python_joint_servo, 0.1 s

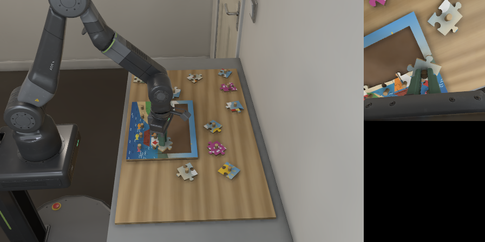R joints -4 37 99 0 44 25, 500 -33 84, 0 -1 -100, -34 -94 1, 12. Torso joints 506. Base. Camera 521 -913 975, 4 74 -67, 100 -6 -1
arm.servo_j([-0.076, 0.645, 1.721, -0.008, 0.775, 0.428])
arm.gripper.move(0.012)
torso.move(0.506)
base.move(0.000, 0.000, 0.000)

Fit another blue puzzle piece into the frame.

arm.servo_j([-0.204, 0.657, 1.696, 0.004, 0.788, 0.813])
arm.gripper.move(0.000)
